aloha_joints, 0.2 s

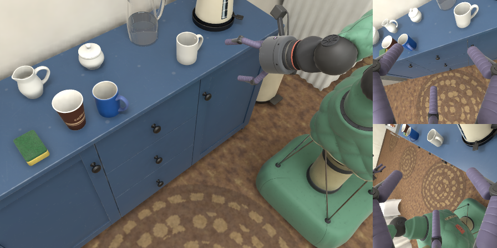R joints -7 -9 16 102 41 56 111, 461 -41 578, 25 81 -53, 85 -45 -28, 102. L joints 74 -33 16 116 61 56 77, 297 523 526, 84 9 -54, 12 -99 2, 102. Torso joints 87. Camera -70 1036 1075, 43 -40 -81, -65 -76 4
[1.293, -0.577, 0.278, 2.020, 1.073, 0.979, 1.350, 1.00, -0.119, -0.153, 0.272, 1.786, 0.714, 0.981, 1.945, 1.00, 0.087]

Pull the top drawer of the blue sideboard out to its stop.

[1.294, -0.564, 0.318, 2.035, 1.138, 0.943, 1.244, 0.61, -0.119, -0.153, 0.272, 1.785, 0.714, 0.981, 1.945, 1.00, 0.087]
